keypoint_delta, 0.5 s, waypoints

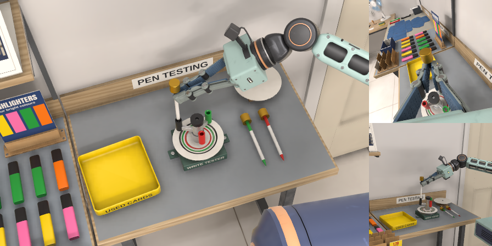R -57 951 717, -88 46 -13, -15 1 99, 7. Base. Camera 1159, -5 83 56, 100 6 0

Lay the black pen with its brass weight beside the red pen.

R500467500498499506500499493
